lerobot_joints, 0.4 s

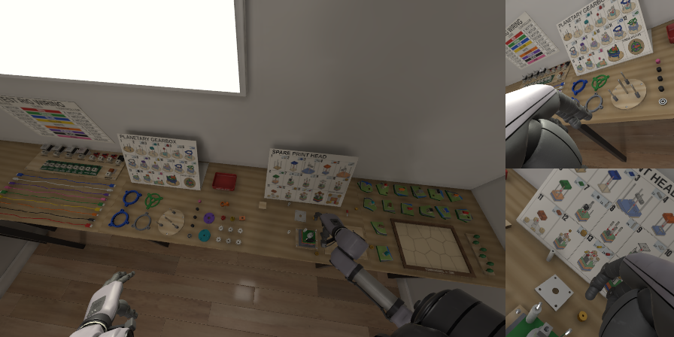R joints -39 23 109 -9 -39 52, 264 -401 114, 3 6 -100, 90 -43 0, 33, tips 15 16 110, 24 84 120, 5 44 75, -11 40 66, -27 38 59. L joints -19 19 133 11 -76 14, 369 320 271, 0 0 -100, -100 0 0, 96, tips 15 12 123, 26 -105 124, 5 -106 125, -16 -106 122, -40 -102 103. Torso joints 762. Base. Head -28 58. Camera 221 -32 961, 47 -25 -85, -47 -88 0
{"right_j1.pos": -38.9, "right_j2.pos": 22.5, "right_j3.pos": 109.2, "right_j4.pos": -8.9, "right_j5.pos": -38.9, "right_j6.pos": 51.7, "right_grip.pos": 35, "right_thumb_x.pos": 15.2, "right_thumb_y.pos": 15.8, "right_thumb_z.pos": 110.1, "right_index_x.pos": 24.0, "right_index_y.pos": 84.2, "right_index_z.pos": 120.3, "right_middle_x.pos": 5.0, "right_middle_y.pos": 43.7, "right_middle_z.pos": 74.5, "right_ring_x.pos": -11.3, "right_ring_y.pos": 40.2, "right_ring_z.pos": 65.8, "right_little_x.pos": -27.1, "right_little_y.pos": 38.0, "right_little_z.pos": 59.2, "left_j1.pos": -19.0, "left_j2.pos": 19.4, "left_j3.pos": 133.4, "left_j4.pos": 11.1, "left_j5.pos": -76.1, "left_j6.pos": 13.6, "left_grip.pos": 100, "left_thumb_x.pos": 15.0, "left_thumb_y.pos": 12.0, "left_thumb_z.pos": 123.1, "left_index_x.pos": 25.9, "left_index_y.pos": -105.4, "left_index_z.pos": 124.4, "left_middle_x.pos": 5.0, "left_middle_y.pos": -106.2, "left_middle_z.pos": 125.3, "left_ring_x.pos": -16.1, "left_ring_y.pos": -106.3, "left_ring_z.pos": 121.7, "left_little_x.pos": -39.7, "left_little_y.pos": -102.0, "left_little_z.pos": 103.2, "t1.pos": 762.2, "forward.pos": 0.0, "left.pos": 0.0, "turn_left.pos": 0.0, "pan.pos": -28.0, "tilt.pos": 58.0}

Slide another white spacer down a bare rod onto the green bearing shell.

{"right_j1.pos": -41.0, "right_j2.pos": 37.3, "right_j3.pos": 101.0, "right_j4.pos": 28.3, "right_j5.pos": -22.3, "right_j6.pos": 21.5, "right_grip.pos": 17, "right_thumb_x.pos": 15.2, "right_thumb_y.pos": 25.5, "right_thumb_z.pos": 107.8, "right_index_x.pos": 22.7, "right_index_y.pos": 68.3, "right_index_z.pos": 109.4, "right_middle_x.pos": 5.0, "right_middle_y.pos": 43.4, "right_middle_z.pos": 74.9, "right_ring_x.pos": -11.5, "right_ring_y.pos": 40.2, "right_ring_z.pos": 65.9, "right_little_x.pos": -27.4, "right_little_y.pos": 38.0, "right_little_z.pos": 59.3, "left_j1.pos": -19.0, "left_j2.pos": 19.3, "left_j3.pos": 133.4, "left_j4.pos": 11.0, "left_j5.pos": -76.1, "left_j6.pos": 13.5, "left_grip.pos": 100, "left_thumb_x.pos": 15.0, "left_thumb_y.pos": 11.9, "left_thumb_z.pos": 123.1, "left_index_x.pos": 25.9, "left_index_y.pos": -105.4, "left_index_z.pos": 124.4, "left_middle_x.pos": 5.0, "left_middle_y.pos": -106.2, "left_middle_z.pos": 125.3, "left_ring_x.pos": -16.1, "left_ring_y.pos": -106.3, "left_ring_z.pos": 121.7, "left_little_x.pos": -39.7, "left_little_y.pos": -102.0, "left_little_z.pos": 103.2, "t1.pos": 762.2, "forward.pos": 0.0, "left.pos": 0.0, "turn_left.pos": 0.0, "pan.pos": -27.9, "tilt.pos": 58.0}
